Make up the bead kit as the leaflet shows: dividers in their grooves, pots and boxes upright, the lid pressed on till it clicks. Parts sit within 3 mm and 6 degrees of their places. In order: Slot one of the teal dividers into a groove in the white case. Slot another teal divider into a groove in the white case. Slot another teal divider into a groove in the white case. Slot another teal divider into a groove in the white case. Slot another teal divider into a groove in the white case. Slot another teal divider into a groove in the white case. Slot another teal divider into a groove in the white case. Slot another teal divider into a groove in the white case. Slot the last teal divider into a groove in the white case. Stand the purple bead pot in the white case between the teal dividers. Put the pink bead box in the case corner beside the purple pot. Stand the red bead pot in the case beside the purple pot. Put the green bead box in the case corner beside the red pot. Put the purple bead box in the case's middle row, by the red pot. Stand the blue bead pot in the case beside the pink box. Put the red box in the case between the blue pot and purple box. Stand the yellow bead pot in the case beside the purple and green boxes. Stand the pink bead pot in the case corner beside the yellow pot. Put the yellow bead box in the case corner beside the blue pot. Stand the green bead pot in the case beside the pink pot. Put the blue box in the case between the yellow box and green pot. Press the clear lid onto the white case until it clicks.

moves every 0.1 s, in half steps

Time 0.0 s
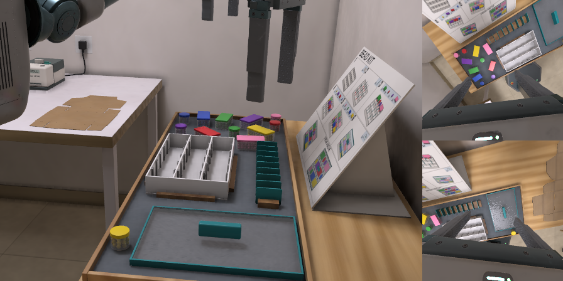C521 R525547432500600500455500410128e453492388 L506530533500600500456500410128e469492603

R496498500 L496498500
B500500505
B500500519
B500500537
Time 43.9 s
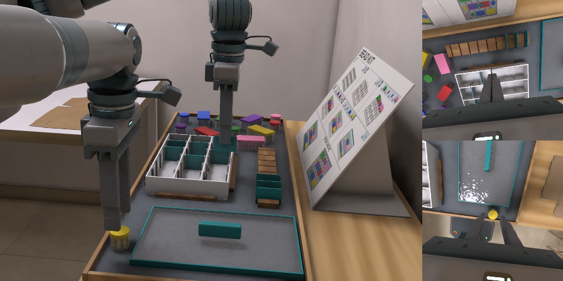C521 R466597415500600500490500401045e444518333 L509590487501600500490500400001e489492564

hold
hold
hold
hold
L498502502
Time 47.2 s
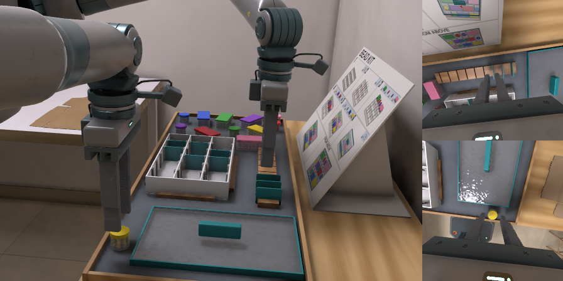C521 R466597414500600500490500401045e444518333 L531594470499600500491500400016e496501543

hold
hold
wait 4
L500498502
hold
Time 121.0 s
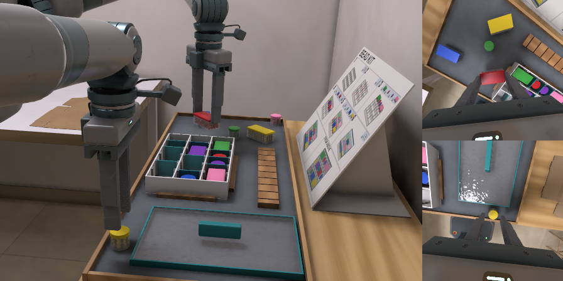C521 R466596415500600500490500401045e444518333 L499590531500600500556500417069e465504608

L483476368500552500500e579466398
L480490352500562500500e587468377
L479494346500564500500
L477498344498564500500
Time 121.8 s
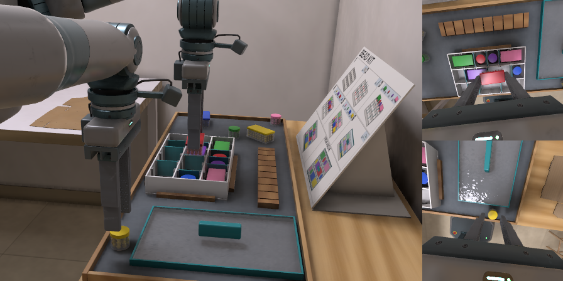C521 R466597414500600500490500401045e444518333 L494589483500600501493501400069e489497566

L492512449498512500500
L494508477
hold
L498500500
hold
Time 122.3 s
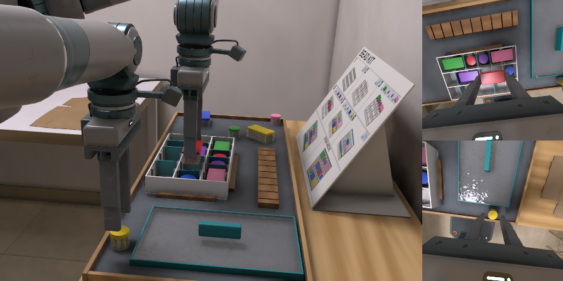C521 R466597415500600500490500401045e444518333 L493591478500600500490500400069e492498559

hold
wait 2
L500498504
hold
hold
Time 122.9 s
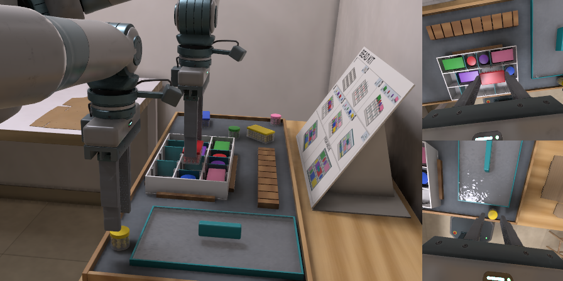C521 R466597415500600500490500401045e444518333 L493591479500600500490500400069e492498560

hold
hold
R500514500500498500500 L498514502
R502528500 L496530502
R502536500 L496540502
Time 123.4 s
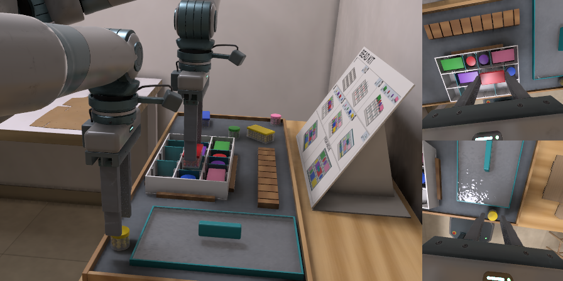C521 R466600414500600500491500400045e445519333 L493594479500600500490500400069e492499560

R500532500 L496536502
R498520500498500500500 L498522502
R498508502498500500460e507500507 L498510502500500500510
R498500502500500500460
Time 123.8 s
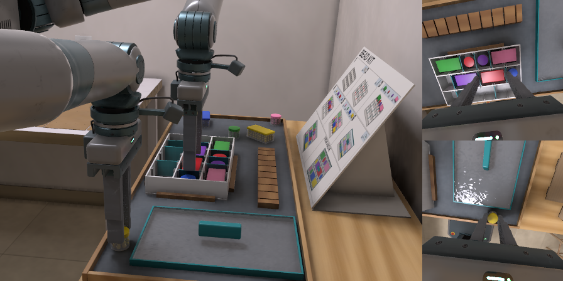C521 R466603414500600500491500400029e445522334 L493598479500600500490500400079e493503559

R498498502500500500470
hold
L498496500
L498486502
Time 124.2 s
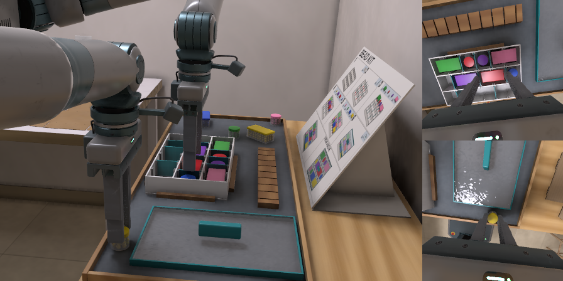C521 R466603414500600500491500400029e445521334 L493598479500600500490500400079e493502559

L501476508
R498486502 L514472527
R498472502 L528476552500500500466e482490553
R500450504 L547484584500498500500e471496582
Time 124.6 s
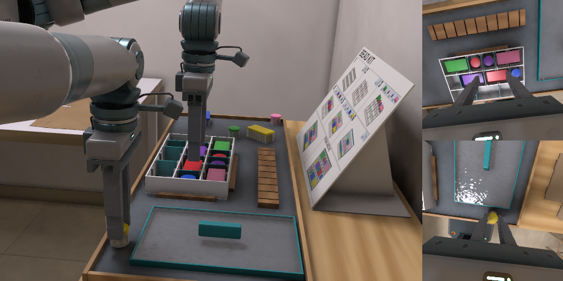C521 R466601414500600500491500400029e445520334 L496594484500600500490500400061e492501563

R503434512 L561490609500494500500e464506599
R511432539 L572496626500492500500e459518609
R518442570 L575496635500492498500e455520605
R529462609 L579500639500492498500e451520600
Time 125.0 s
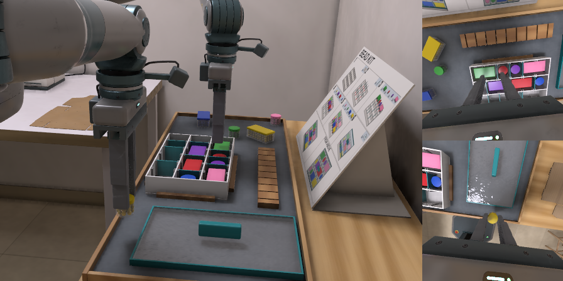C521 R469590421500600500491500400029e449513338 L508593505500600500494500400045e485502581

R537480636 L579500639500492498500e452522588
R542492650 L579498637500492500500e456520575
R543496654 L577498637502492500500
R541498654e580496645 L577498635502492500500
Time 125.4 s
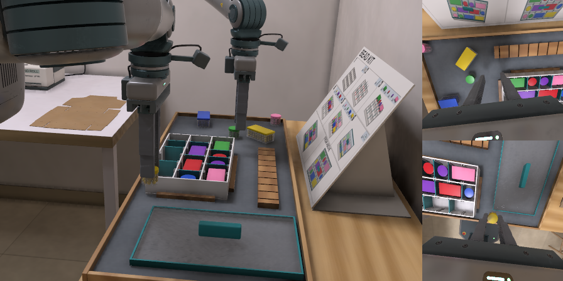C521 R476589447499600499491499400029e466510360 L522593528499600499499499400045e476506596

R541500654e570500650 L577496635502492498500
R541500654e558502647 L577498635502492498500
R543500654e548508648 L577498635502492498500
R543498654e538510650 L577498635502492498500
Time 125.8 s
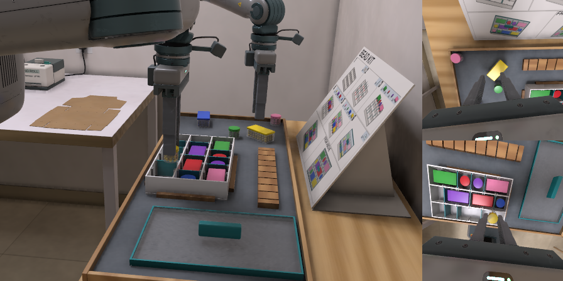C521 R483589473499600499491499400029e477510387 L535594552499600499504499400045e471509604

R543498652e528510649 L575498631502492498500
R543498652 L570500620502492498500
R544500650 L559506605
R541502638 L544512576
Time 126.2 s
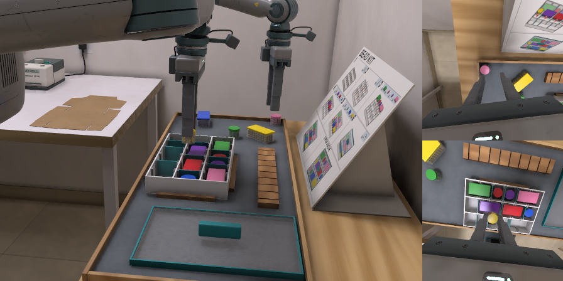C521 R491589500498600499491499400029e481512413 L547594573499600499508499400045e470512605

R534504619 L526516544
R525508586 L513514517
R516512553
R510510523
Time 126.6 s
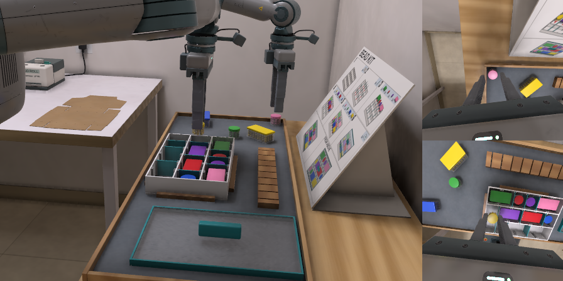C521 R495591515499600499491499400029e480514431 L550597577500600500508500400045e471514605

hold
R500500500
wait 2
R498498498
hold
R499498494 L496496496
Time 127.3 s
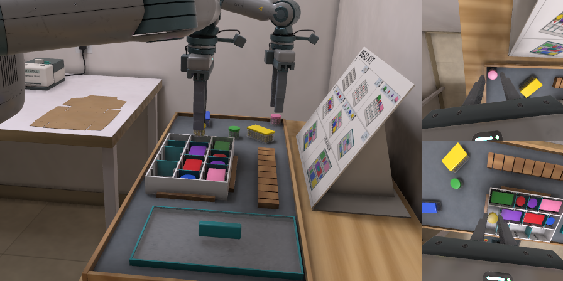C521 R496591515500600500491500400029e480515432 L550597577500600500508500400045e471514605

hold
hold
hold
hold
R500506498 L498510500
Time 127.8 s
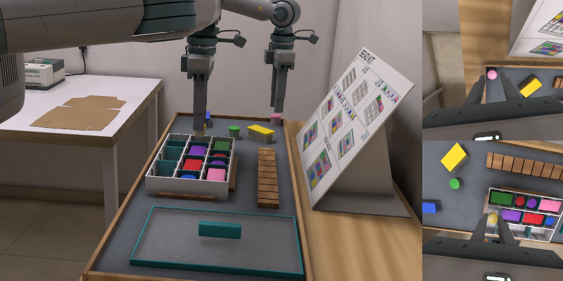C521 R496591515500600500491500400029e480515431 L550597576500600500508500400045e471514605

R500516496 L498524500
R500526496 L498532500
R500530498 L498530500
R498528498 L498518500
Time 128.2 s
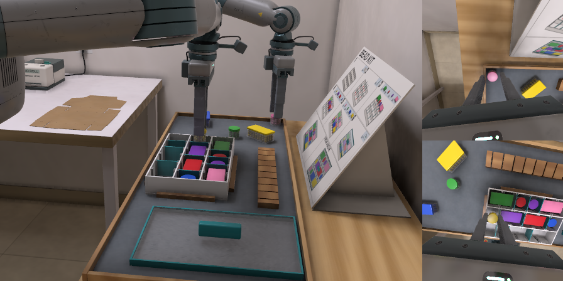C521 R496595514499600500491500400029e480517431 L550602576500600500508500400045e471516605

R498522498 L496508500500500498460
R498512498 L496500498500500500460
L496498498500500500464
hold
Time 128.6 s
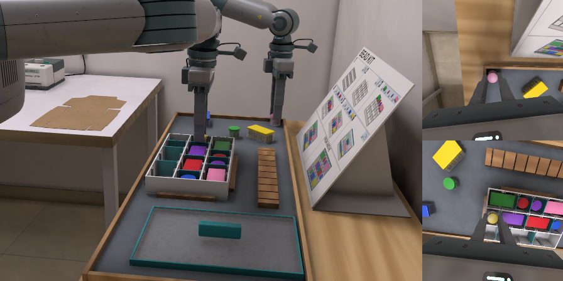C521 R496598514500600500491500400029e480519431 L550603576500600500508500400029e471517605

R496500498500500500511
hold
hold
R498500500
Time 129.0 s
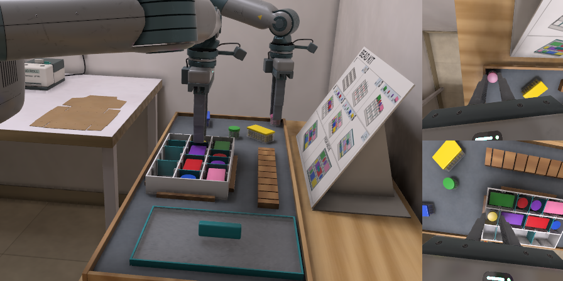C521 R496598514500600500491500400040e480519431 L550603576500600500508500400029e471517605

R498498500 L498496498
R498488498 L498484498
R499478494 L498470498e502484494
R500472472 L496446498
R503474444500500500492 L489430491
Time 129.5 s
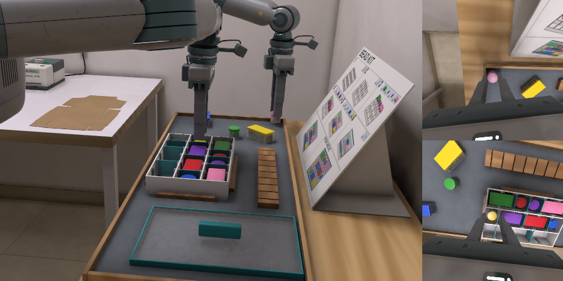C521 R496596513500600500491499400040e480518430 L550599576500600500508500400029e471515605

R508480408 L468430471
R512488381 L442442449
R514494361 L414464423
R515496351500500500500 L396478405
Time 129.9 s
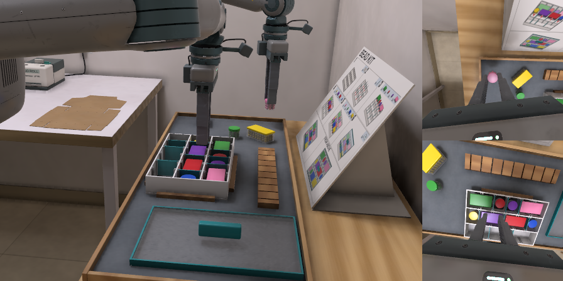C521 R498594495500600500491500400032e481516413 L542589569501600501508501400029e466510608

R513498347e485494362 L382490394e479484516
R515498347 L379496392
R515498347 L377498391
R515498347 L377500391
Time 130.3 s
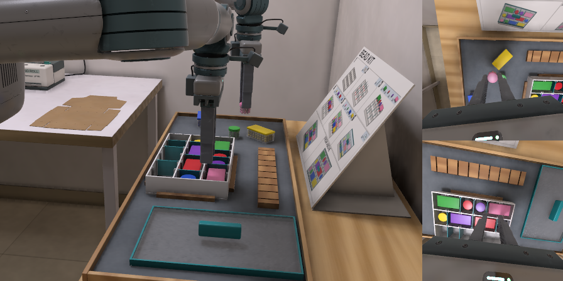C521 R501593470500600500491500400032e478515388 L523588552501600501508501400029e463507611

R515498347 L379498390e511486487
R515498347 L379498390e522480474
R515498347 L379498388e531476464
R515498349 L379500391e540480453
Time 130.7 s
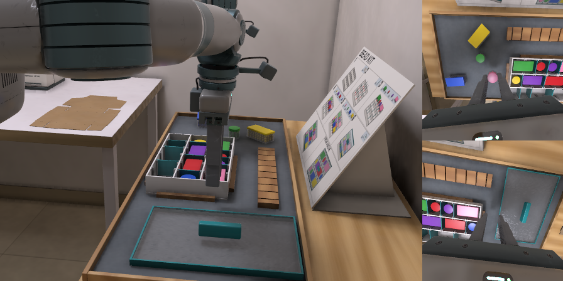C521 R504593444500600500491500400032e470515366 L502588533501600501508501400029e465504608

R512500362 L388502398e545480446
R510502382500498500500 L403504414e543482445
R505506416 L429510436498500502500e536488455
R502510448 L453514458
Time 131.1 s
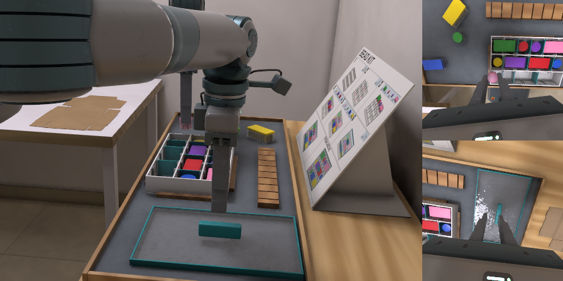C521 R506594422500600501491501400032e461517351 L486589518501600501508501400029e472500599

R500508476498500500500 L476512480
hold
hold
hold
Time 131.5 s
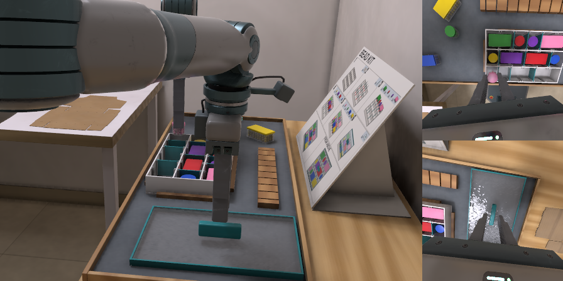C521 R507595419500600500492500400032e459517349 L483591516500600500508500400029e474501597

hold
L498498498
hold
R500498502 L500500498
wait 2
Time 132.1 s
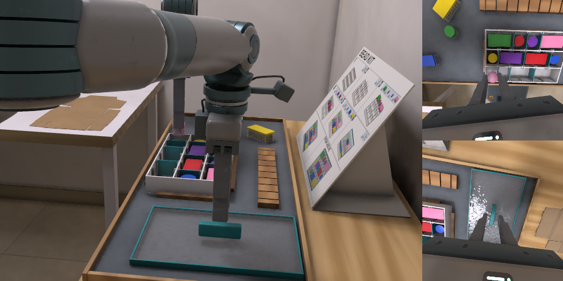C521 R507595420500600500491500400032e460517349 L483591515500600500508500400029e474501597

hold
hold
L498514502
L498530502
L496540502
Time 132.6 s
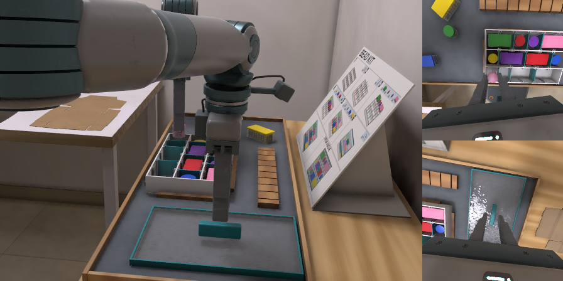C521 R507595420500600500491500400032e460517350 L483592515500600500508500400029e474502597

L498536500
L496522500
L498508500500500500511
hold
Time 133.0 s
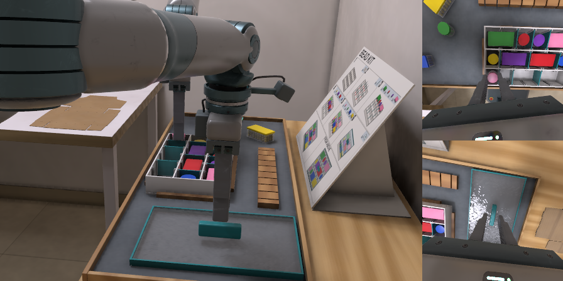C521 R507595420500600500491500400032e460517350 L483598516500600500508500400037e476505596

hold
hold
hold
L500488500
L504476502
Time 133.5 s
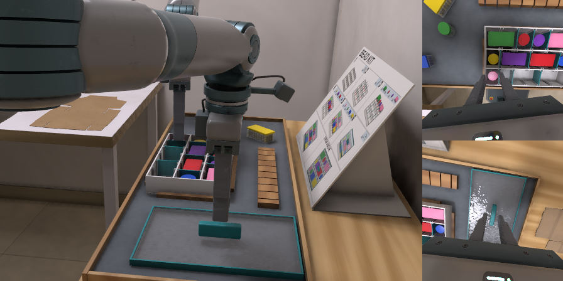C521 R507595420500600500491500400032e460517350 L483598516500600500508500400040e476505596

L523472512500496498500
L548474526500488498540e482490519
L581484545500474500540e478498526
L607490561500460500536e478506528
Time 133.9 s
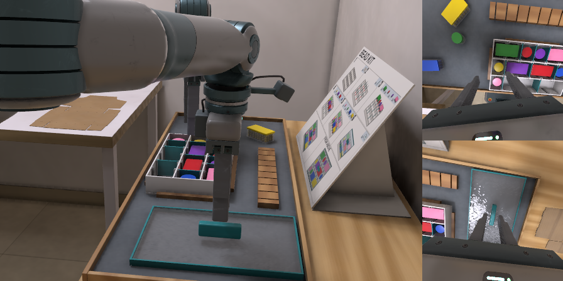C521 R507595420500600500491500400032e460517350 L493594521500600500517500401084e473503599

L627496571500448500500e484512523
R498498500 L636496576500444498500e493514513
L640498578500442498500e502512502
L638498578502442498500
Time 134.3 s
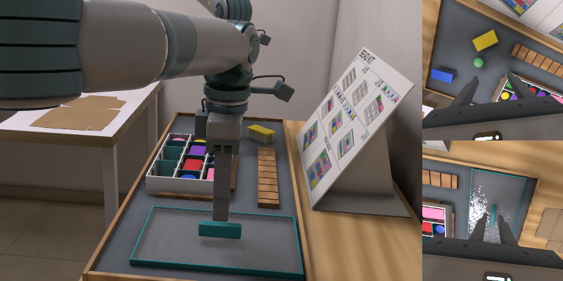C521 R507595420500600500491500400032e460517350 L516593533499600499548500412084e470505603

L627502571502448498500
L609508561502458498500
L579514543500474498500
L548518526
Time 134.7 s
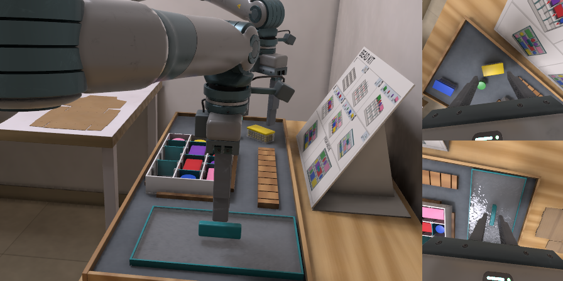C521 R507595420500600500491500400032e460517349 L534595544499600499567500425084e473508601

L521514510
L508506503
hold
hold
hold
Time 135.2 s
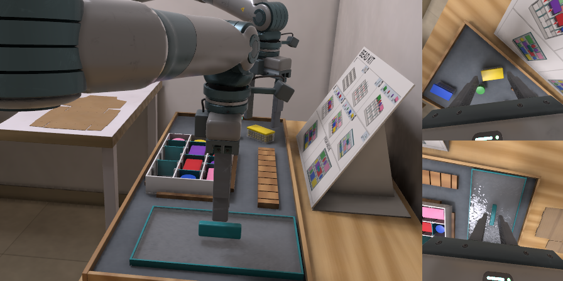C521 R507595420500600500491500400032e460517349 L536597545500600500567500426084e474509600

hold
hold
L496498500
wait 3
L498512500
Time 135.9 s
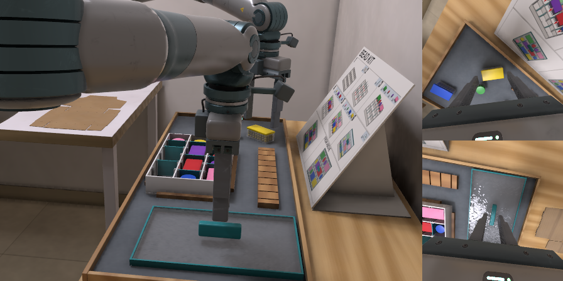C521 R507595420500600500491500400032e460517349 L535597545500600500567500426084e473509600

L500526500
L500534500
L500530498
L498518498
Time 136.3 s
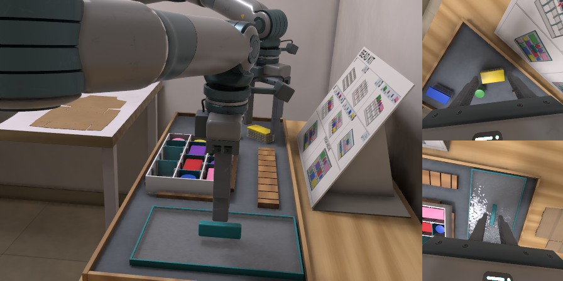C521 R507595420500600500491500400032e460517349 L536602545500600500567500426084e474512600

L496508498500500498460
L498500500500500498460
L498498500500500498460e505492492
L498498500500500500490e507494491
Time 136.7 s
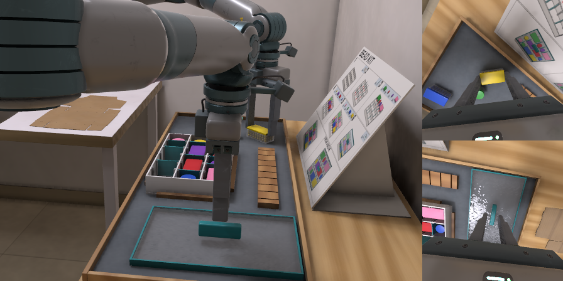C521 R507595420500600500491500400032e460517349 L536603545500600500567500426069e474512600

L498498500500500500490e507494491
L498498498500500500490e504506496
L498496498e504506496
L498486498e502498496
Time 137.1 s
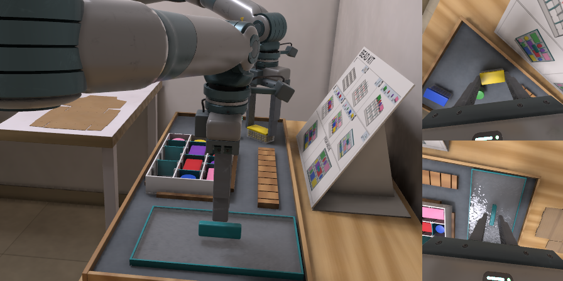C521 R507595420500600500491500400032e460517349 L536603545500600500567500426069e474512600

L498470500
L494446496
L489430489500502500500
L471430465502508500500
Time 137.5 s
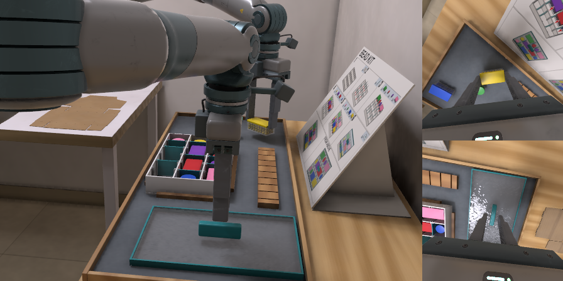C521 R507595420500600500491500400032e460517349 L535596544501600500567499426069e473508600

L449444438502516500500
L426464403502528500500e514472473
L412480382500536502500e523474462
L402490371500544502500e532478449
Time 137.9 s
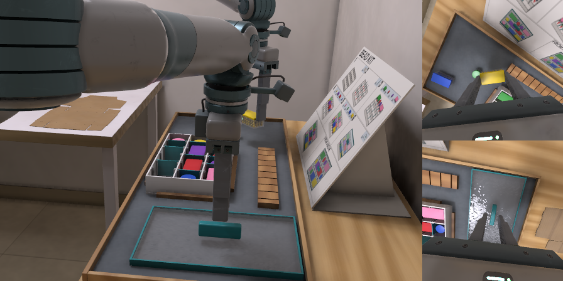C521 R507595420500600500491500400032e460517349 L525589531501600501556500417069e474503597

L399496367500546502500e539482439
L397498367500548502500e544486427
L397498367498548502500e545482417
L397500369498548502500e546482406
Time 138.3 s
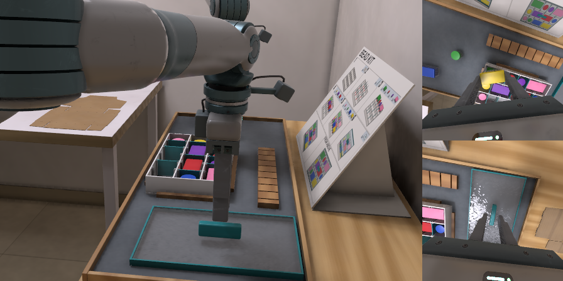C521 R507595420500600500491500400032e460517350 L508588508501600501531501405069e481500586

L397500367498548502500
L397500367500548502500
L399500369500546502500
L406500380498538500500e537490375
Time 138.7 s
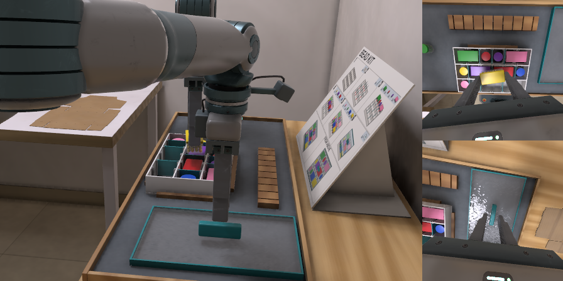C521 R507595420500600500491500400032e460517350 L491589486500600501504501400069e489497566

L418502395498528500500e528492386
L438508423498516500500e519498413
L460512450498508502500e515510445
L480510476e508510473
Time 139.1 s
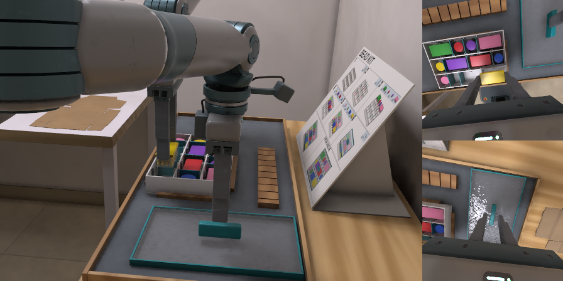C521 R507595419500600500491500400032e460517350 L479590471501600501491501400069e493495549

hold
hold
hold
hold
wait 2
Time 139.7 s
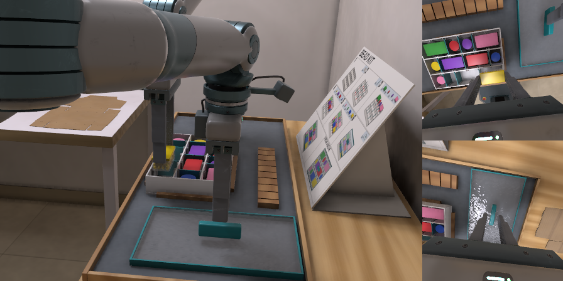C521 R507595419500600500491500400032e460517349 L479591469500600500490500400069e493496548

L500500504
hold
hold
hold
hold
